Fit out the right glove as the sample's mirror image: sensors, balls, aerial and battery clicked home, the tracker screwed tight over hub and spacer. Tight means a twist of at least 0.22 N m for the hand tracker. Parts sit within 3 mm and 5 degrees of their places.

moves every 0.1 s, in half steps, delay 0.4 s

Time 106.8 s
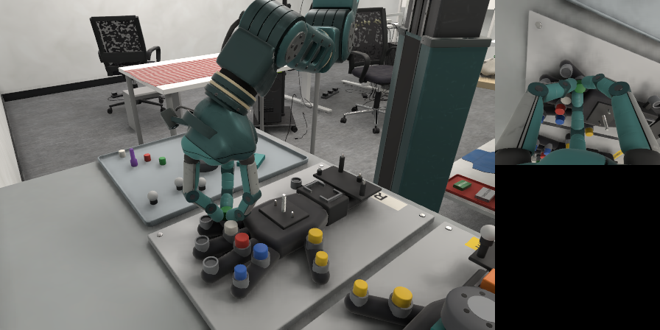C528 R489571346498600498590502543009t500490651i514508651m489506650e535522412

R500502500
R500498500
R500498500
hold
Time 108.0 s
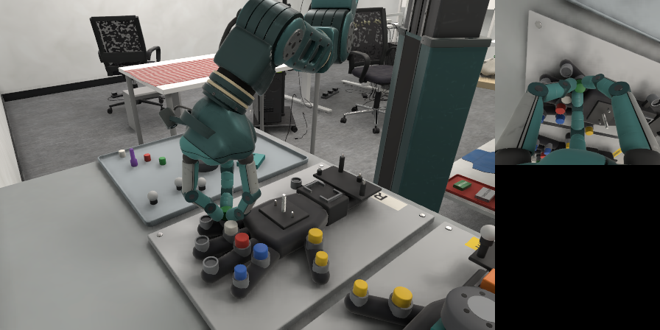C528 R489571346500600500590500543010t500490651i514508652m489506650e534522412

hold
R500494500t500526483i466481473m530483476
R500490500t500522486i470483478m526485481
R500492500t500520489i473484482m523487484
Rt500518490i475486484m521488486
Rt500517491i477487485m520489487
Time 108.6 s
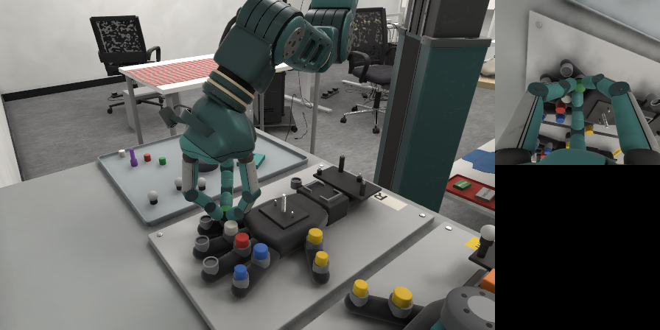C528 R489570346500600500590500543010t500490651i514508652m489506650e534522412

Rt500516491i478487486m518489488
Rt500515492i479488488m517490490
R500506500i480488488
R500510500i480489488m517490490
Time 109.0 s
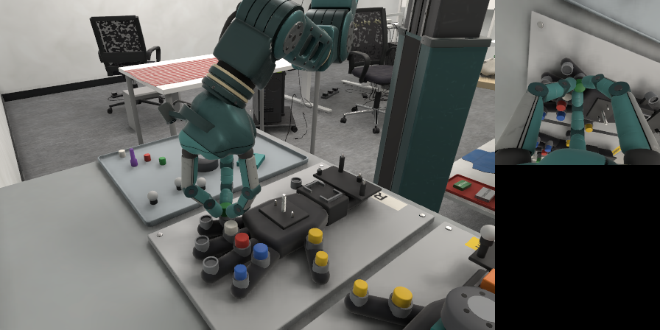C528 R489569346500600500590500543011t500489652i514508653m488507651e534522412

R500512500t500514492
R500510500t500514493m516490490
R500506500
Rt500516492i479488487m518489488
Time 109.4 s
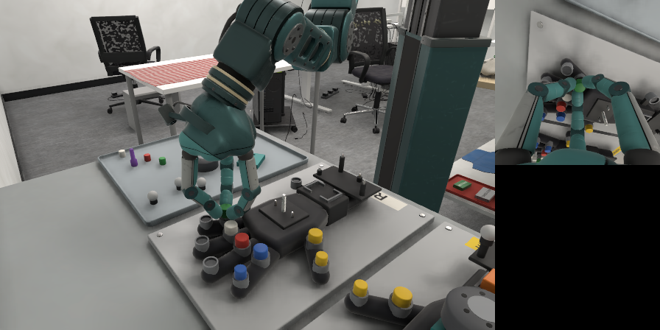C528 R489570346500600500590500543011t500489652i514508653m488507651e534522412

Rt500518490i477486485m520488486
Rt500519489i475485483m522486484
R500506500t500515492i480488488m517489489
Rt500505498i493496497m506496497
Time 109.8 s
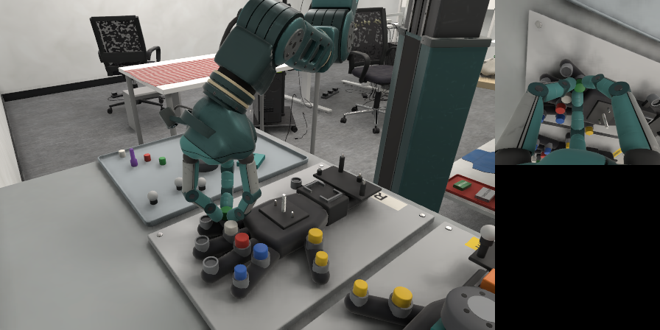C528 R489571346500600500590501543011t500489652i514508653m488507651e534522412

Rt500499500i501500500m499500500
Rt500499500m499501500
Rt500498500i501501500m499501500
Rt500498500i501501500m498501500
Rt500493500i503502500m496502500
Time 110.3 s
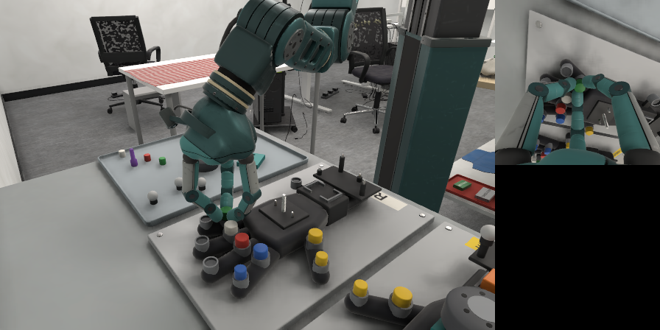C528 R489571345499600500590501543012t500489652i515509653m488507651e534522412

Rt500492500i503502499m495503500
Rt500491500i503502499m497502500
Rt500491501i500500499m500500501
Rt500492502i498499500m501500501
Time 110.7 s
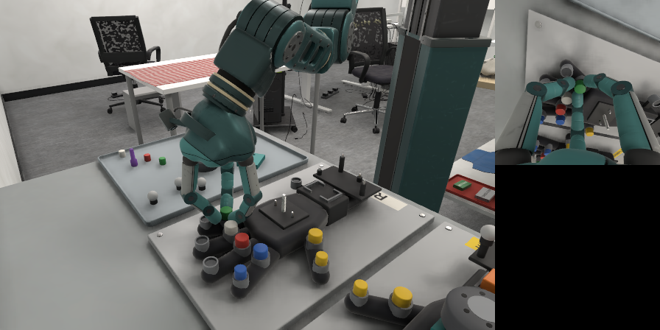C528 R489571345500600500590500543017t500487652i517510653m485508652e534522412

R496496500t500492503
R496492500
R496492500t500492503
Rt500498501
